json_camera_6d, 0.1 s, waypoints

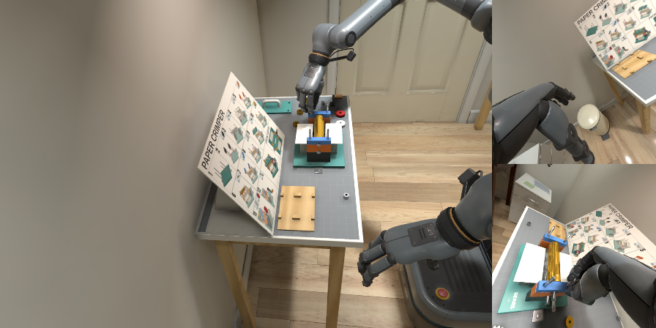R 212 -183 1140, 9 73 68, -63 57 -53, 5, tips 17 36 123, 24 57 125, 6 56 125, -13 42 56. L 278 183 642, 14 71 69, 99 -4 -16, 96, tips 17 13 122, 29 -106 123, 6 -107 125, -18 -107 121. Base. Camera 1609, -14 -71 -69
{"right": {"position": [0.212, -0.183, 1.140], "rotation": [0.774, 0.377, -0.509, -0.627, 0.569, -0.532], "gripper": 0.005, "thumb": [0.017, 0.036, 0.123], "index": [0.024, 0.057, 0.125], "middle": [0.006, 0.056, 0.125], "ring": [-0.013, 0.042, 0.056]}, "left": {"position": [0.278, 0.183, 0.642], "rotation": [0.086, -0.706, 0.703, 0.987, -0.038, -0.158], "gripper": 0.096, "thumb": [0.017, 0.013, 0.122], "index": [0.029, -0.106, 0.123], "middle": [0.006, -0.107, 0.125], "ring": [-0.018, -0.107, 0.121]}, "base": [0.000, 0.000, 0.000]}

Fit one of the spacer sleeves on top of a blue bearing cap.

{"right": {"position": [0.212, -0.181, 1.142], "rotation": [0.773, 0.372, -0.514, -0.627, 0.572, -0.529], "gripper": 0.000, "thumb": [0.017, 0.042, 0.121], "index": [0.024, 0.054, 0.123], "middle": [0.006, 0.052, 0.123], "ring": [-0.013, 0.042, 0.056]}, "left": {"position": [0.278, 0.183, 0.642], "rotation": [0.098, -0.704, 0.703, 0.986, -0.027, -0.165], "gripper": 0.096, "thumb": [0.017, 0.013, 0.122], "index": [0.029, -0.106, 0.123], "middle": [0.006, -0.107, 0.125], "ring": [-0.018, -0.107, 0.121]}, "base": [0.000, 0.000, 0.000]}
